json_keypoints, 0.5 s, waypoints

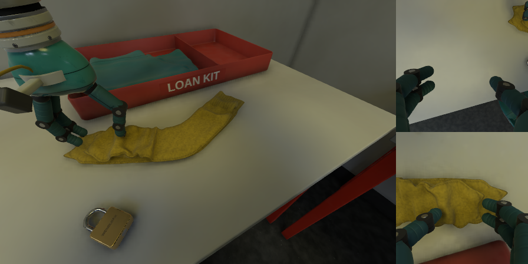R 443 -47 841, -2 -5 -100, 57 82 -5, 56, tips 0 -37 145, 12 36 147, -12 36 147. L 425 219 987, 15 -10 -98, -52 -85 1, 78, tips 0 48 146, 12 -47 147, -12 -47 147. Base. Head -40 45. Camera 170 -52 1046, 54 -46 -71, -64 -77 0
{"right": {"points": [445.2, -41.0, 960.5, 421.1, -78.4, 842.7, 464.3, -15.6, 838.7], "thumb": [0.0, -37.4, 145.4], "index": [11.5, 36.1, 146.7], "middle": [-11.5, 36.1, 146.6]}, "left": {"points": [407.1, 231.1, 1105.4, 399.0, 177.2, 987.8, 450.4, 260.7, 986.9], "thumb": [0.0, 48.2, 145.6], "index": [11.5, -47.3, 146.9], "middle": [-11.5, -46.8, 146.6]}, "base": [0.0, 0.0, 0.000], "head": [-0.699, 0.786]}

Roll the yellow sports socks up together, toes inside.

{"right": {"points": [429.3, -63.1, 962.6, 402.7, -103.9, 843.5, 455.0, -27.5, 841.7], "thumb": [0.0, -45.7, 145.4], "index": [11.5, 44.4, 146.7], "middle": [-11.5, 44.5, 146.5]}, "left": {"points": [407.1, 231.1, 1105.3, 398.9, 177.1, 987.6, 450.5, 260.9, 986.7], "thumb": [0.0, 47.7, 145.6], "index": [11.5, -47.0, 146.9], "middle": [-11.5, -46.7, 146.6]}, "base": [-0.2, -0.1, 0.000]}
